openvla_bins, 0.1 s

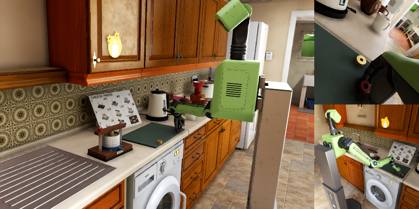R 150 181 1848, -4 97 22, 47 -18 87, 28, tips 15 25 124, 24 68 125, 6 68 125, -10 40 66. Base. Camera 605, 4 -97 -22

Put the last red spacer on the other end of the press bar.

128 128 128 128 128 128 58 128 129 128 128 127 128 128 127 128 128 128 128 128 128 128
